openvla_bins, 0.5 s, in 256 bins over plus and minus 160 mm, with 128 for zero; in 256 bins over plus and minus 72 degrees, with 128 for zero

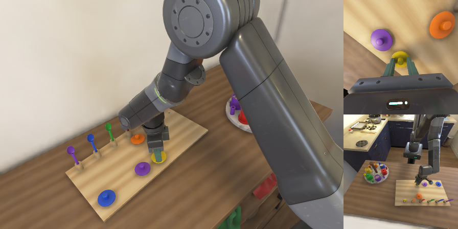R -47 138 774, 7 77 64, -9 -63 77, 32. Base. Camera 631, -7 -77 -64

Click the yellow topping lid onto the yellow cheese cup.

128 127 128 128 128 128 0 128 128 128
